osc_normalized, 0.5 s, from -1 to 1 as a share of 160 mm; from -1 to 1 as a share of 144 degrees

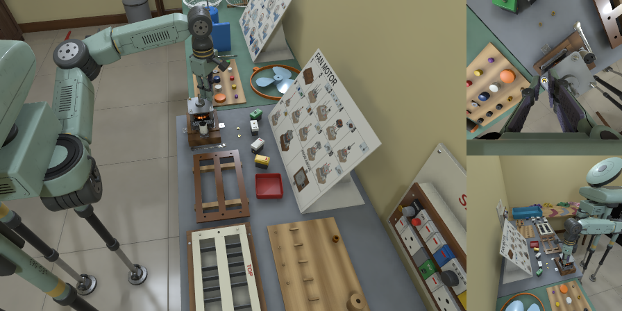R 578 378 130, 0 0 -100, -62 -79 0, 14. Base. Camera 571 -477 770, 6 66 -75, 99 -14 -4

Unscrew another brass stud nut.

[0.015, -0.033, 0.002, -0.001, -0.001, -0.178, 0.90, 0.000, 0.000, 0.000]
